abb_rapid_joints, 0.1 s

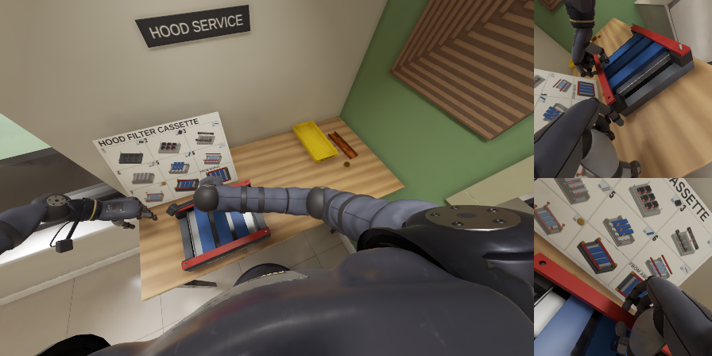R joints 35 4 -72 94 -2 -88 67, 466 80 81, 4 -4 -100, 100 8 3, 9, tips 17 30 107, 18 62 109, 6 45 63, -10 43 56, -22 42 51. L joints 69 69 -102 90 126 -48 -89, 439 329 87, 0 0 -100, -7 100 0, 40, tips 15 -9 124, 15 -84 126, 6 -44 74, -10 -40 66, -21 -39 60. Torso joints 881. Base. Head -18 58. Camera 116 -21 698, 50 -16 -85, -31 -95 0
T_ROB_R: MoveAbsJ [35.1,4.3,-71.9,93.9,-2.0,-87.5,66.8], vmax, fine, tool0;
T_ROB_R: g_MoveTo 9.0;
T_ROB_R: Set_thumb [17.3,29.7,106.7];
T_ROB_R: Set_index [18.1,62.3,108.7];
T_ROB_R: Set_middle [6.3,45.0,62.6];
T_ROB_R: Set_ring [-9.9,43.1,55.8];
T_ROB_R: Set_little [-22.1,42.0,50.8];
T_ROB_L: MoveAbsJ [68.5,68.5,-101.6,89.6,126.1,-48.4,-89.1], vmax, fine, tool0;
T_ROB_L: g_MoveTo 39.7;
T_ROB_L: Set_thumb [15.1,-9.2,124.3];
T_ROB_L: Set_index [14.8,-84.0,125.7];
T_ROB_L: Set_middle [6.2,-43.7,73.8];
T_ROB_L: Set_ring [-9.6,-40.0,66.2];
T_ROB_L: Set_little [-21.0,-39.0,59.6];
Set_torso [880.9];
Set_base [0.0,0.0,0.0];
Set_head [-18.1,58.0];

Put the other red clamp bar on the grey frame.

T_ROB_R: MoveAbsJ [34.5,4.4,-71.6,93.6,-2.1,-86.9,67.4], vmax, fine, tool0;
T_ROB_R: g_MoveTo 0.0;
T_ROB_R: Set_thumb [17.2,31.9,104.6];
T_ROB_R: Set_index [19.1,55.9,105.8];
T_ROB_R: Set_middle [6.3,45.1,62.5];
T_ROB_R: Set_ring [-10.0,43.2,55.7];
T_ROB_R: Set_little [-21.8,42.1,50.8];
T_ROB_L: g_MoveTo 39.5;
T_ROB_L: Set_thumb [15.0,-8.9,124.3];
T_ROB_L: Set_index [14.8,-84.2,125.7];
T_ROB_L: Set_middle [6.3,-43.5,73.4];
T_ROB_L: Set_ring [-9.7,-40.0,65.8];
T_ROB_L: Set_little [-21.0,-38.6,60.0];
Set_head [-18.2,57.9];
